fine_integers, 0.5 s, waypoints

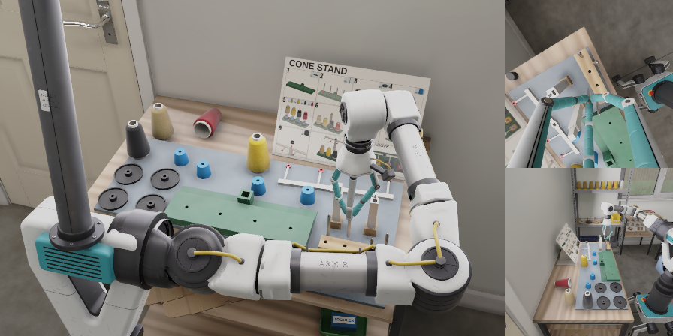R 439 -427 123, 0 0 -100, -50 87 0, 3, tips 0 -7 199, 7 4 200, -7 4 199. Base. Camera -488 -485 1103, 70 22 -68, 26 -96 -4
43882,-42693,12316,8162,-30336,56,325,0,-694,19934,729,427,19968,-744,447,19944,0,0,0

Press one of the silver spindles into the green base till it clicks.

43800,-37280,21233,8163,-30353,86,0,0,-50,19716,-102,-25,19623,168,-83,19609,1,0,0
